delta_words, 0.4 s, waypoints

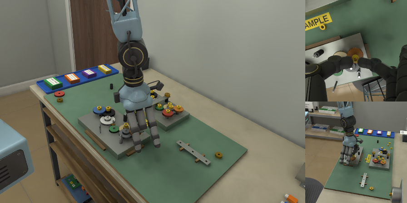R -7 505 626, 10 99 5, 41 1 -91, 8, tips 0 -18 158, 30 106 171, 0 13 160, -30 95 176. Camera 596, 5 54 84, 99 -10 0

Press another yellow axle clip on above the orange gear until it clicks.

R left 1 down 3 close 8t500507496i500502499m500490495r500500500
